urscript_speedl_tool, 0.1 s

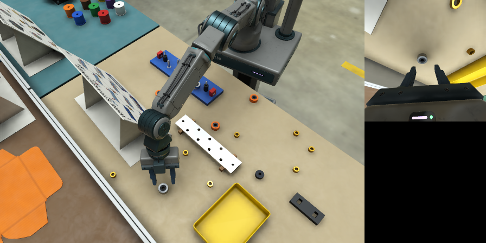R -94 815 316, 3 94 -34, 100 -2 4, 48. Base. Camera 883, -4 83 55, 100 4 0

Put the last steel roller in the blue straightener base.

speedl(in_tool([0.006, -0.021, 0.057, 0.04, 0.00, 0.03]), a=5)
rq_move(143)
set_base([0.000, 0.000, 0.00])
